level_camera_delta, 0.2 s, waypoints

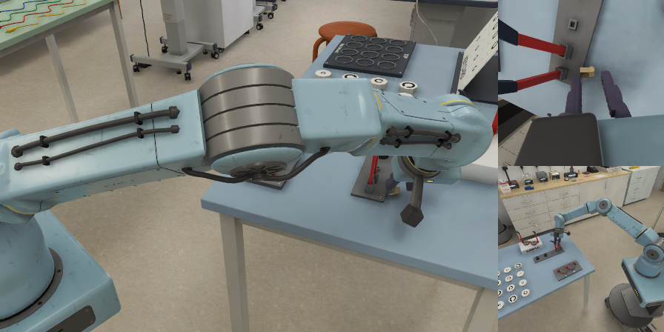R 235 499 628, -16 85 49, 99 16 5, 28. Base. Camera 534, -2 58 81, 100 4 0

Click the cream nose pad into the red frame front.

R498510506499501500500 B500500500
